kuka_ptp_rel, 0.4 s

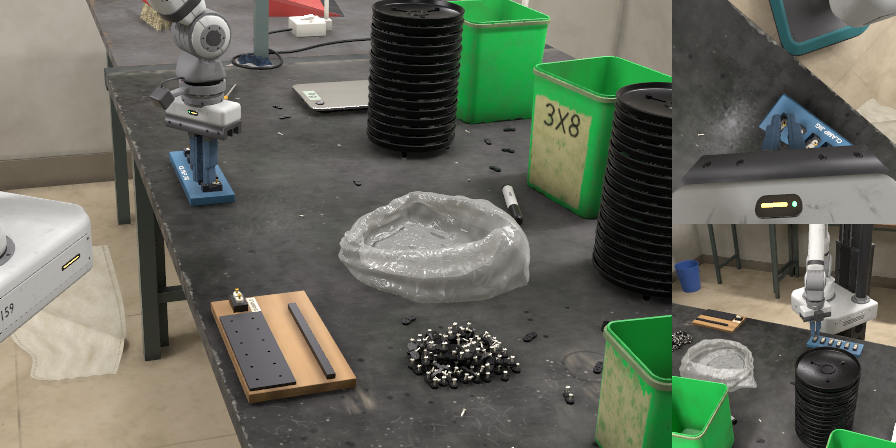R joints -52 15 129 0 37 -25, 296 308 806, 0 0 -100, -98 21 0, 9. Torso joints 356. Camera 919 -1003 1385, -27 87 -42, 95 31 3

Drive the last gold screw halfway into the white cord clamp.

PTP_REL {A1 0.23, A2 0.10, A3 -0.10, A4 0.01, A5 0.00, A6 -14.02}
GRIP(9.7)
